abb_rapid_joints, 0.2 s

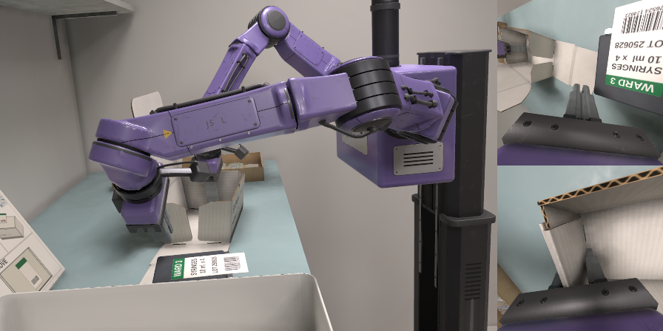R joints 137 -1 30 100 -19 -64 78, 470 -103 28, -4 -19 -98, 20 96 -20, 25. L joints 114 52 50 59 5 -109 21, 564 362 115, -12 -60 -79, 15 78 -61, 5. Torso joints 692. Base. Camera 483 1153 391, -8 -97 -22, -99 10 -7
T_ROB_R: MoveAbsJ [137.1,-0.6,29.7,99.8,-18.7,-63.7,77.8], vmax, fine, tool0;
T_ROB_R: g_MoveTo 24.9;
T_ROB_L: MoveAbsJ [114.3,51.8,49.9,59.0,5.3,-108.8,20.7], vmax, fine, tool0;
T_ROB_L: g_MoveTo 4.8;
Set_torso [691.7];
Set_base [0.0,0.0,0.0];

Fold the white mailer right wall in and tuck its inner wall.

T_ROB_R: MoveAbsJ [136.3,-2.1,29.4,98.8,-18.5,-64.6,78.4], vmax, fine, tool0;
T_ROB_R: g_MoveTo 21.2;
T_ROB_L: MoveAbsJ [114.1,51.6,50.0,58.6,5.5,-108.9,20.6], vmax, fine, tool0;
T_ROB_L: g_MoveTo 7.4;
